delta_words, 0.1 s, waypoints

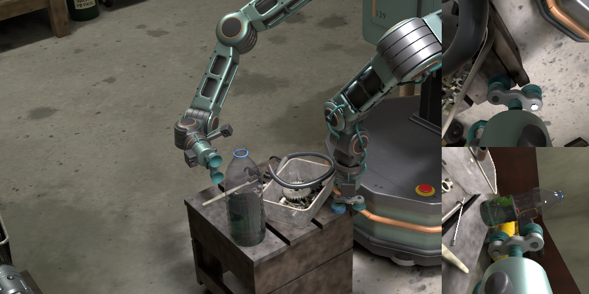R -91 955 1415, 40 0 -92, 1 -100 0, 40. L 212 1041 1349, 0 100 0, 98 0 -20, 0. Camera 1353, -5 53 85, 100 9 0

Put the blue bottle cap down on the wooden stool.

R right 0 tipaway 0 L down 4 tipright 1 open 40
